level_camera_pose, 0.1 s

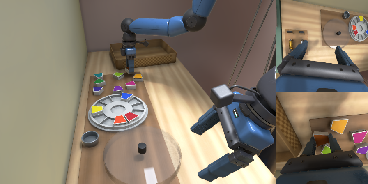R -55 473 1027, 0 100 0, 24 0 -97, 45. L 121 315 290, -52 84 17, 6 -16 99, 94. Base. Camera 528, -1 52 85, 100 3 0
R486618507500600500524500403045 L530579322448584517506484599094 B500500500

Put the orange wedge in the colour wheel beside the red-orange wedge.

R486612504500600500530500404040
